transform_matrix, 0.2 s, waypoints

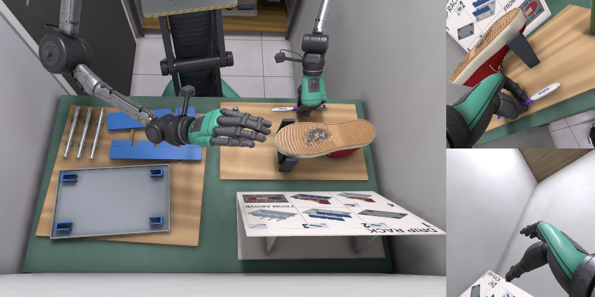R 556 66 352, 45 88 -14, 10 11 99, 96, tips 15 -11 123, 21 100 126, 4 104 125, -12 104 122, -28 103 103. L 358 306 25, -1 2 -100, -100 8 1, 6, tips 14 -31 125, 23 -52 125, 7 -52 125, -10 -40 58, -21 -40 53. Base. Camera 782 -60 911, -35 9 -93, 19 98 3
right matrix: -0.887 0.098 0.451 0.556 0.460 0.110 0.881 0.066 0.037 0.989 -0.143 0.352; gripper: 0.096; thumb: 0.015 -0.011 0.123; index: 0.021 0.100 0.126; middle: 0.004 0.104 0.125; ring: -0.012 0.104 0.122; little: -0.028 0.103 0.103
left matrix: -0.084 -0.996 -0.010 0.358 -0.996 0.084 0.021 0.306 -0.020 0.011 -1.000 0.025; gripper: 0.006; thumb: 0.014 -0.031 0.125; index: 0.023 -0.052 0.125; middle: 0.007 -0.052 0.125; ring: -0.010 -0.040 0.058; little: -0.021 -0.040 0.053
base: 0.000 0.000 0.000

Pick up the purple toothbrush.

right matrix: -0.887 0.099 0.451 0.558 0.460 0.110 0.881 0.066 0.038 0.989 -0.144 0.352; gripper: 0.076; thumb: 0.015 0.003 0.124; index: 0.021 0.092 0.125; middle: 0.004 0.092 0.125; ring: -0.012 0.093 0.122; little: -0.027 0.096 0.107
left matrix: -0.083 -0.997 -0.005 0.358 -0.996 0.083 0.021 0.307 -0.021 0.007 -1.000 0.031; gripper: 0.000; thumb: 0.017 -0.059 0.115; index: 0.021 -0.042 0.121; middle: 0.005 -0.043 0.120; ring: -0.010 -0.041 0.056; little: -0.021 -0.041 0.051
